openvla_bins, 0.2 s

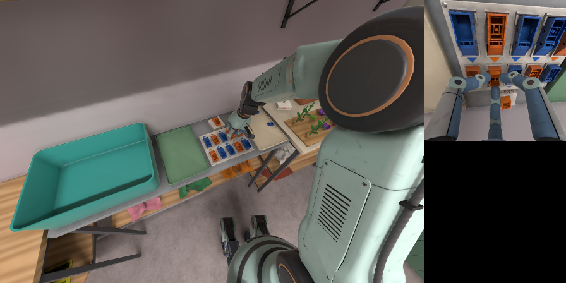R 99 -45 691, -17 44 88, -98 -17 -10, 20, tips 0 -18 146, 16 9 145, -15 9 145. Camera 592, 0 -56 -83

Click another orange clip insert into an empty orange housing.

128 129 129 121 135 123 9 128 128 128 128 128 128 128 128 128
